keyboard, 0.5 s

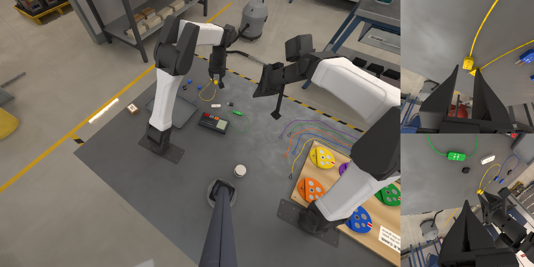R 220 496 437, -45 77 46, -89 -40 -21, 0. L 83 595 632, 4 94 33, -100 2 6, 29. Camera 626, 0 88 47, 100 0 0

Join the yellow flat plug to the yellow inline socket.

L> a2 f15 w1 k1 q1 j1
